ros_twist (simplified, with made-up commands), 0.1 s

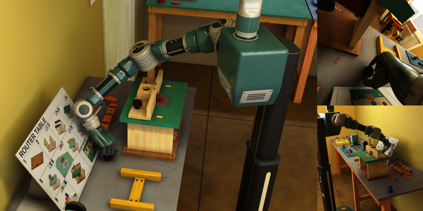R 504 -176 31, 3 -2 -100, -77 64 -4, 28, tips 15 17 125, 15 76 126, 7 44 74, -10 40 66, -21 39 59. Base. Camera 585 1208 1172, -17 -82 -55, -98 18 3

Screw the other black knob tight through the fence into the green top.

twist: {linear: {x: 0.000, y: 0.000, z: 0.000}, angular: {x: 0.00, y: 0.00, z: 0.00}}
gripper: {position: 0.006}
thumb: {thumb_x: 0.000, thumb_y: 0.035, thumb_z: 0.000}
index: {index_x: 0.004, index_y: -0.036, index_z: 0.000}
middle: {middle_x: 0.000, middle_y: 0.000, middle_z: 0.000}
ring: {ring_x: 0.000, ring_y: 0.000, ring_z: 0.000}
little: {little_x: 0.000, little_y: 0.000, little_z: 0.000}
cmd_vel: {linear: {x: 0.000, y: 0.000}, angular: {z: 0.00}}
